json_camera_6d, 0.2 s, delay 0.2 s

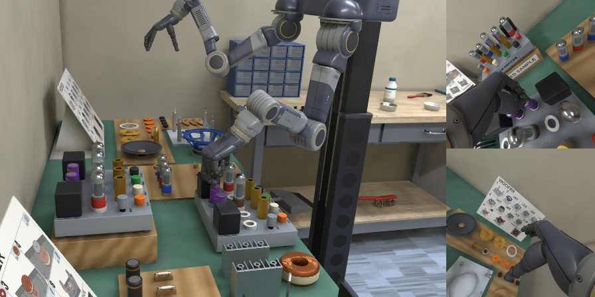R -247 -408 1822, -5 94 33, -97 3 -25, 96, tips 15 -12 123, 21 106 124, 4 106 125, -13 107 122, -28 104 102. L -21 84 1213, -5 94 33, 97 -3 25, 0, tips 15 -45 123, 23 -52 125, 6 -50 124, -10 -41 59, -21 -40 53. Base. Camera 595, 6 -94 -33
{"right": {"position": [-0.247, -0.408, 1.822], "rotation": [0.246, 0.332, -0.911, -0.968, 0.033, -0.250], "gripper": 0.096, "thumb": [0.015, -0.012, 0.123], "index": [0.021, 0.106, 0.124], "middle": [0.004, 0.106, 0.125], "ring": [-0.013, 0.107, 0.122], "little": [-0.028, 0.104, 0.102]}, "left": {"position": [-0.021, 0.084, 1.213], "rotation": [-0.246, -0.329, 0.912, 0.968, -0.033, 0.249], "gripper": 0.000, "thumb": [0.015, -0.045, 0.123], "index": [0.023, -0.052, 0.125], "middle": [0.006, -0.050, 0.124], "ring": [-0.010, -0.041, 0.059], "little": [-0.021, -0.040, 0.053]}, "base": [0.000, 0.000, 0.000]}

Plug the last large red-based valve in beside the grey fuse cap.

{"right": {"position": [-0.244, -0.410, 1.823], "rotation": [0.246, 0.332, -0.911, -0.968, 0.031, -0.250], "gripper": 0.096, "thumb": [0.015, -0.012, 0.123], "index": [0.021, 0.106, 0.124], "middle": [0.004, 0.106, 0.125], "ring": [-0.013, 0.107, 0.122], "little": [-0.028, 0.104, 0.102]}, "left": {"position": [-0.019, 0.075, 1.212], "rotation": [-0.246, -0.327, 0.912, 0.968, -0.028, 0.251], "gripper": 0.019, "thumb": [0.015, -0.030, 0.125], "index": [0.024, -0.064, 0.126], "middle": [0.007, -0.064, 0.125], "ring": [-0.010, -0.040, 0.064], "little": [-0.020, -0.040, 0.059]}, "base": [0.000, 0.000, 0.000]}
